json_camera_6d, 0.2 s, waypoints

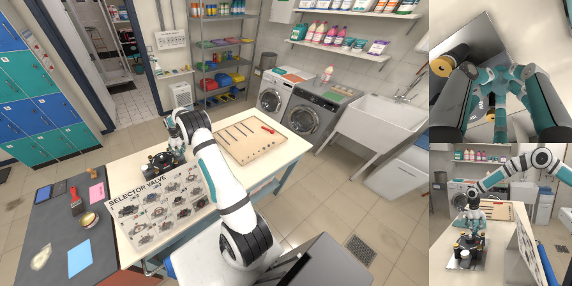R -243 58 1022, 1 71 71, 65 53 -54, 21, tips 0 -19 145, 18 -6 145, 11 15 146, -11 15 145, -18 -6 145. Base. Head -33 44. Camera 856, 0 -71 -70
{"arm": {"position": [-0.243, 0.058, 1.022], "rotation": [0.760, -0.465, 0.454, 0.650, 0.533, -0.542], "gripper": 0.021, "thumb": [0.000, -0.019, 0.145], "index": [0.018, -0.006, 0.145], "middle": [0.011, 0.015, 0.146], "ring": [-0.011, 0.015, 0.145], "little": [-0.018, -0.006, 0.145]}, "base": [0.000, 0.000, 0.000], "head": [-0.584, 0.776]}

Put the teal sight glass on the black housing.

{"arm": {"position": [-0.245, 0.060, 1.023], "rotation": [0.737, -0.484, 0.472, 0.676, 0.516, -0.527], "gripper": 0.024, "thumb": [0.000, -0.020, 0.145], "index": [0.019, -0.006, 0.145], "middle": [0.011, 0.016, 0.146], "ring": [-0.012, 0.017, 0.146], "little": [-0.020, -0.006, 0.146]}, "base": [0.000, 0.000, 0.000], "head": [-0.584, 0.776]}
